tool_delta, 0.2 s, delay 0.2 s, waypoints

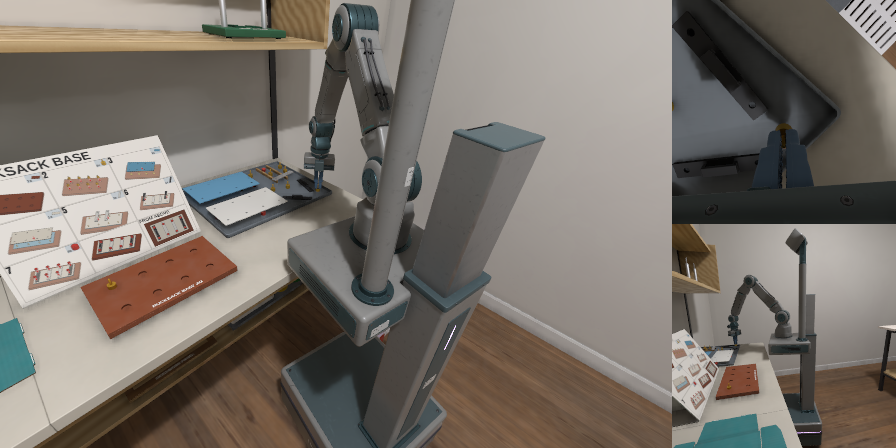R -25 547 1062, 0 100 0, 100 0 3, 4. Base. Camera 593, 5 56 83, 100 -8 0

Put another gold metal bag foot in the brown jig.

R398413457500500501497 B500500500
